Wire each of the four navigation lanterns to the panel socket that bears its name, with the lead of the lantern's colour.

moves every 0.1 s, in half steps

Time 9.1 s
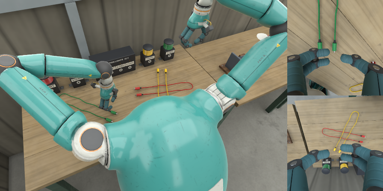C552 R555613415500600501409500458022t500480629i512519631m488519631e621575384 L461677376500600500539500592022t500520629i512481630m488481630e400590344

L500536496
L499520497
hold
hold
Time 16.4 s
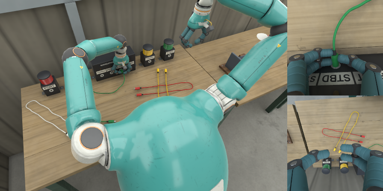C552 R555613414500600501409500458022t500480629i512519631m488519631e621575384 L469688444498600505405500467008t500513628i512489630m488488630e437607378

hold
Lt500490495
L497498507500500500500t500492496i500507497m500507496
L499500502t500499499i500501499m500501498
L500500500t500505501i500494501m500495500
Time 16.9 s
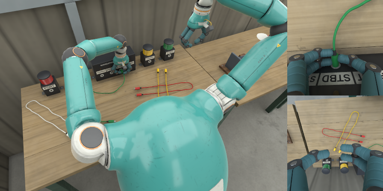C552 R555613415500600501409500458022t500480629i512519631m488519631e621575384 L469688444498600505405500468008t500513628i512489630m488488630e436607378

L500496500t500507501i500493500m500493500
L501480496t500507502i500492501m500493501
L506462490t500504501m500496501
L515452467i500498500m500499500
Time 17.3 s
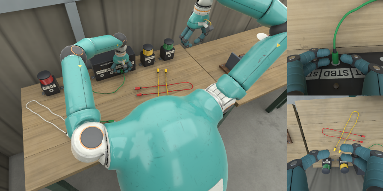C552 R555613415500600501409500458022t500480629i512519631m488519631e621575384 L470683443498600505405500468023t500520630i512481631m488481631e436604377

L522452444
L516458420498500499500i500501500
L507464404496500499500e462438460
L494468405494500500500t500499500e459446456
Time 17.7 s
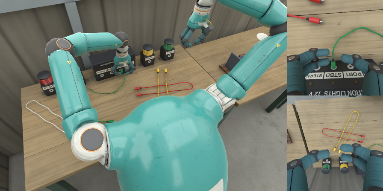C552 R555613415500600501409500458022t500480629i512519631m488519631e621575384 L473674426498600505405500468023t500521630i512481631m488481631e429591370

L483470418493500497500
L480476436
L486482454494500498500
L492490476
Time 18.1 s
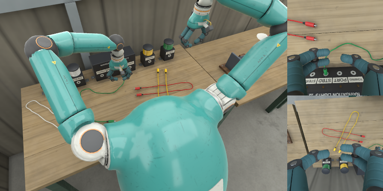C552 R555613415500600501409500458022t500480629i512519631m488519631e621575384 L470668411500600501405500468022t500520630i512481631m488481631e420585362

hold
hold
L502500501
hold
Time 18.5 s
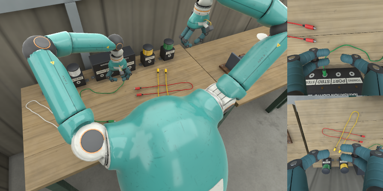C552 R555613415500600501409500458022t500480629i512519631m488519631e621575384 L470668410500600500405500468022t500520630i512481631m488481631e420585361

R501500503
R506502507501504503500
R510504513500508504500
R514506520500510506500e514516501
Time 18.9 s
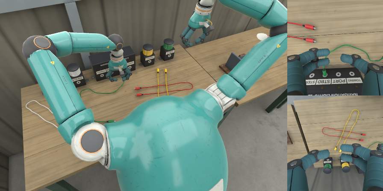C552 R557614417498600501408498462022t500480629i512519631m488519631e622576384 L470668410500600500405500468022t500520630i512481631m488481631e420585361

R520508527501514509500e517520500
R524514533500518511500e523530507
R526518538498520510500e524536511
R526524542498520510500e523540513
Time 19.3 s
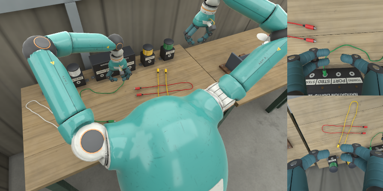C552 R561617424491600501404491473022t500480629i512519631m488519631e627582386 L470668410500600500405500468022t500520630i512481631m488481631e420585361

R523532545498522512500e523548518
R520538548495522513500e521552523
R515548551493522512500e517554528
R506556550494522510500e512558530
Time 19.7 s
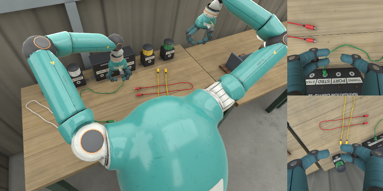C552 R565627436480598499402480492022t500480629i512519631m488519631e631594391 L470668410500600500405500468022t500520630i512481631m488481631e420585361

R496560548493520508500e503558537
R486564546492516505500e494558543
R474566544492512503500e486554546
R465570540491510501500e476550551
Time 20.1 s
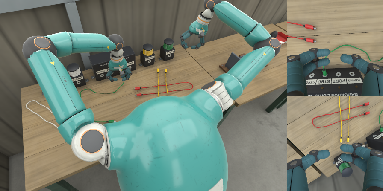C552 R561641445476597495403476504022t500480629i512519631m488519631e630607401 L470668410500600500405500468022t500520630i512481631m488481631e420585361

R456570536492508499500e466544553
R447568531493506495500e461540551
R441562524497504492500e457528550
R437556518499502491500e449522549
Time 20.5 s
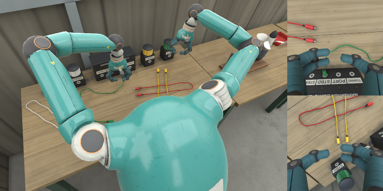C552 R549656452480598491402481509022t500480629i512519631m488519631e621616412 L470668410500600500405500468022t500520630i512481631m488481631e420585361

R438550515502500490500e449512542
R442546512502498488500e449506538
R446538511505496487500e448506535
R450532508505496487500e446502533
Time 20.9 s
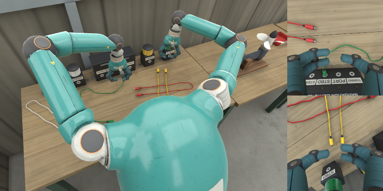C552 R538665454489599493401489507022t500480629i512519631m488519631e609618421 L470668410500600500405500468022t500520630i512481631m488481631e420585361

R455526506506496490500e454496525
R462518504508498490500e460492519
R471514504508498490500e466492515
R477514504505498491500e472496513
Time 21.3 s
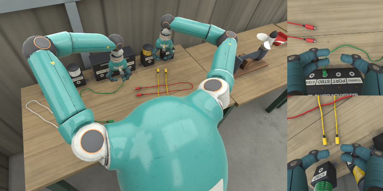C552 R529670455498600498400498504022t500480629i512519631m488519631e599617426 L470668410500600500405500468022t500520630i512481631m488481631e420585361

R483508504504498495500e480492507
R489504500503498497500
hold
hold
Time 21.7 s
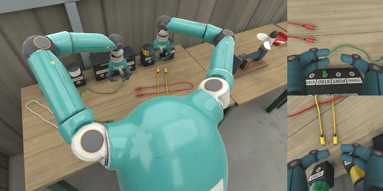C552 R527671455500600500400500503022t500480629i512519631m488519631e596616427 L470668410500600500405500468022t500520630i512481631m488481631e420585361

hold
R500524500
R500548500
R500554500
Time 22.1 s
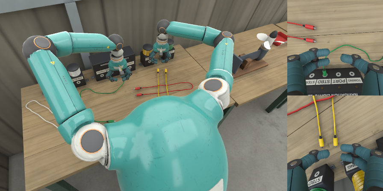C552 R527677456500600500400500503022t500480629i512519631m488519631e596618427 L470668410500600500405500468022t500520630i512481631m488481631e420585361

R498544499
R498524499
hold
R500500500
hold
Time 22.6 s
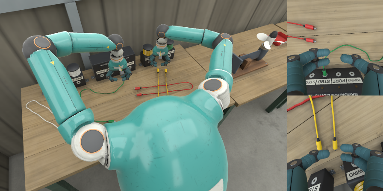C552 R527682455500600500400500503022t500480629i512519631m488519631e596621428 L470668410500600500405500468022t500520630i512481631m488481631e420585361

R502502501
R502514501499502502500
R501530503
R500536504
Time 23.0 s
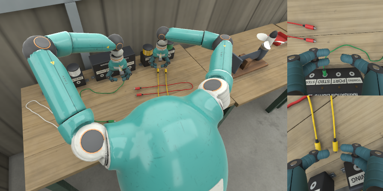C552 R527686456499600500400499504022t500480629i512519631m488519631e597622427 L470668410500600500405500468022t500520630i512481631m488481631e420585361

R499536502
R500530500
R497524501
R491516501500494500500
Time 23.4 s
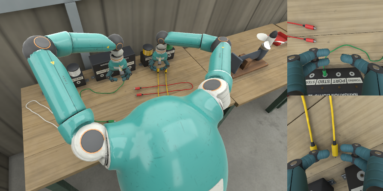C552 R527692456499600500400499503022t500480629i512519631m488519631e596625428 L470668410500600500405500468022t500520630i512481631m488481631e420585361

R483512500500488500500
R478514500500484500500
R475516499500482500500
R481510499500486500500
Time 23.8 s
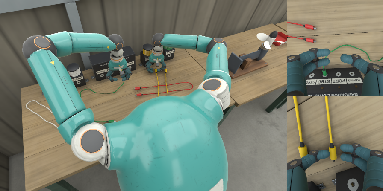C552 R522695456500600499400500491022t500480629i512519631m488519631e592628429 L470668410500600500405500468022t500520630i512481631m488481631e420585361

R488502498500492500500
R498500495
R505500493500502500500
R506502496
